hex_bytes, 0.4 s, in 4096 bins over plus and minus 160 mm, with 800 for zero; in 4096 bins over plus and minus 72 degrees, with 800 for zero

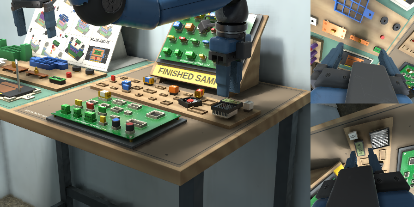R 161 341 1070, -1 100 0, -69 -1 -72, 32. L -336 260 1371, 5 100 7, 90 -2 -44, 94. Base. Camera 1217, -1 33 94, 100 2 0

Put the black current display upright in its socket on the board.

83A7B9813800800800A8D800800800800800800000800800800
